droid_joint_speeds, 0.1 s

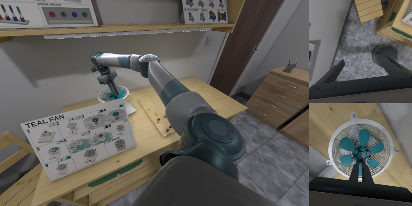R joints 94 40 -95 59 -89 99 8, 712 -442 150, -15 -10 -98, 19 -98 7, 11. L joints 14 116 5 110 121 -98 21, 378 533 386, 0 0 -100, 0 -100 0, 128. Torso joints 670. Base. Head -56 40. Camera 103 -69 605, 43 -63 -64, -83 -56 0

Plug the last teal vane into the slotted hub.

[0.00, 0.00, 0.00, 0.00, 0.00, 0.00, 0.00, 1.00, 0.00, 0.00, 0.00, 0.00, 0.00, 0.00, 0.00, 0.00, 0.000, 0.000, 0.000, 0.00, 0.00, 0.00]
